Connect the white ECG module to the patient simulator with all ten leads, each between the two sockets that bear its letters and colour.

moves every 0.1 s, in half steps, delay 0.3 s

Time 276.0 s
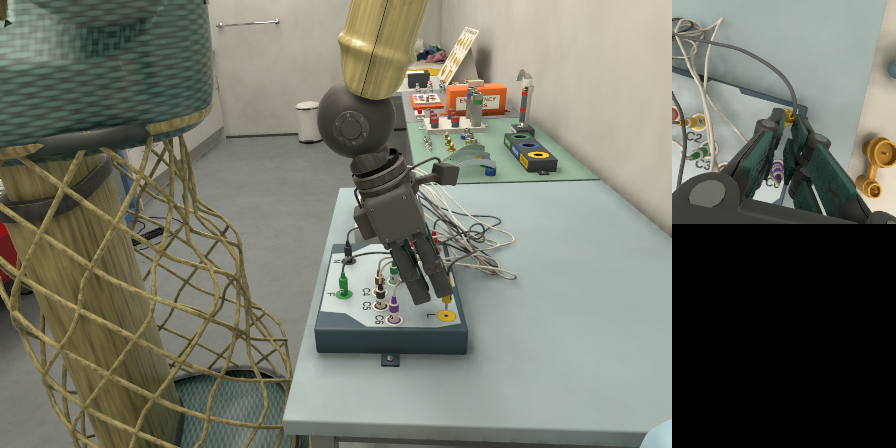C526 R524583374535593497491500400011e534412369

R501510502
R498510501
R498510501
R498510501
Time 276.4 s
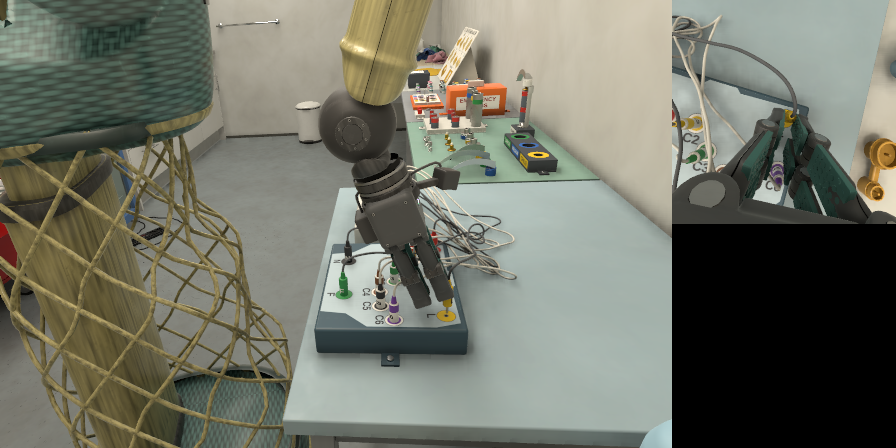C526 R525585374535593497491500400011e535414369

R500510500
R499512498
R499514498
R499514498
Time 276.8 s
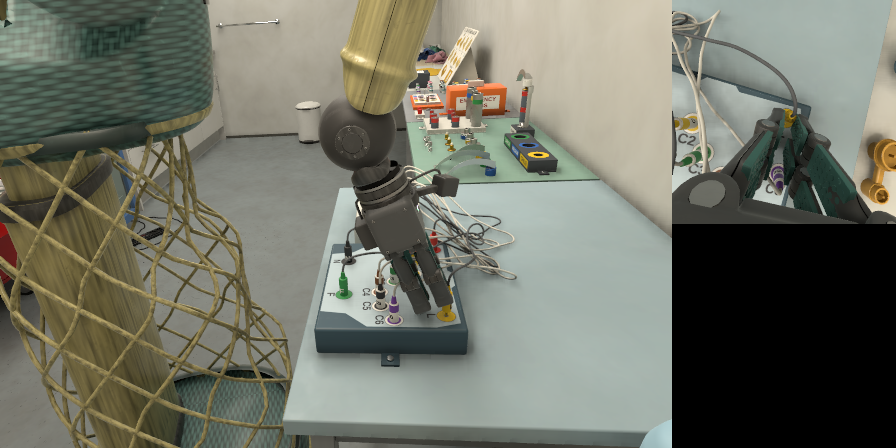C526 R524587374536593497491500400011e536417369

R499516498
R500518500
R500518500
R500520500
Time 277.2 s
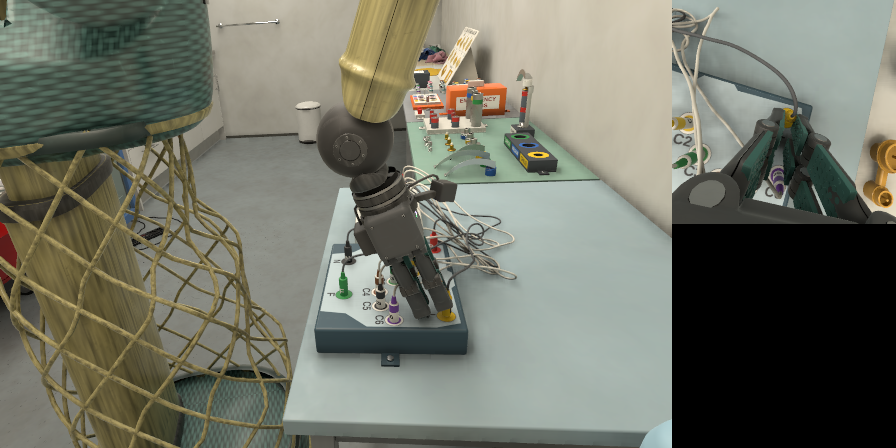C526 R524589374537593497491500400011e537420368

R500500500500500500500
R500498500502500504500
hold
R500498500
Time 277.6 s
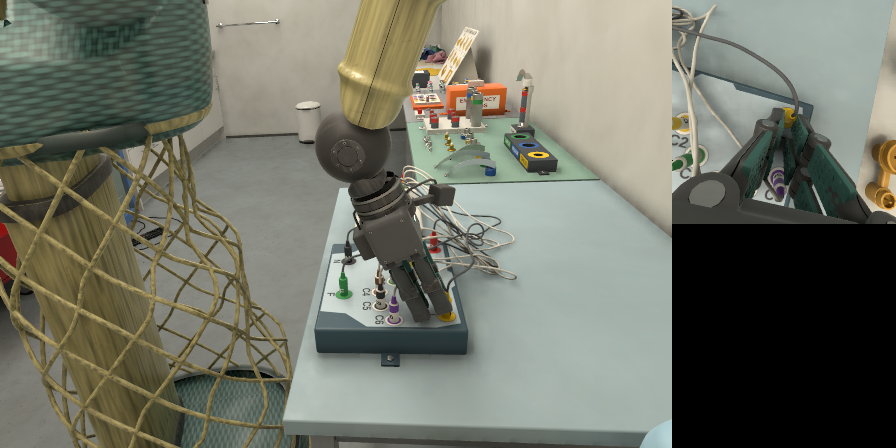C526 R524590374537593497490500400011e537421368

hold
hold
R500498500500500500510
R500498500498500501508
